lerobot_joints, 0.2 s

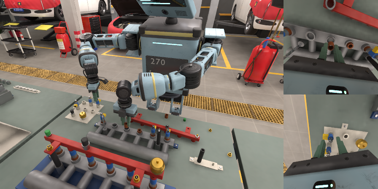R joints 87 87 -99 126 76 -73 112, 296 -413 934, 1 -1 -100, 94 34 0, 36. L joints 90 -12 -97 57 -95 80 -111, 459 -124 936, 1 -1 -100, 1 100 -1, 20. Torso joints 510. Base. Camera 983 140 1486, -80 -27 -54, -32 95 0
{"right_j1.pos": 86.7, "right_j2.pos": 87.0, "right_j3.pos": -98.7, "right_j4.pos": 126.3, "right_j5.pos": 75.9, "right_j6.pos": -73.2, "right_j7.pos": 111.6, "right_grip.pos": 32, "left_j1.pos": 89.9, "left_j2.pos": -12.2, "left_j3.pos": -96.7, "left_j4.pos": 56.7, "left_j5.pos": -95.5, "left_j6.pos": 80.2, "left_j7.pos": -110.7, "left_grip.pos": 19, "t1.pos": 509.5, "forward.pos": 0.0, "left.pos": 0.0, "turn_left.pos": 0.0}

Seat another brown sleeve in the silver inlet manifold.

{"right_j1.pos": 86.3, "right_j2.pos": 86.7, "right_j3.pos": -98.8, "right_j4.pos": 126.2, "right_j5.pos": 75.5, "right_j6.pos": -72.8, "right_j7.pos": 111.8, "right_grip.pos": 32, "left_j1.pos": 89.5, "left_j2.pos": -12.1, "left_j3.pos": -97.0, "left_j4.pos": 57.1, "left_j5.pos": -95.7, "left_j6.pos": 79.9, "left_j7.pos": -110.4, "left_grip.pos": 0, "t1.pos": 509.5, "forward.pos": 0.0, "left.pos": 0.0, "turn_left.pos": 0.0}
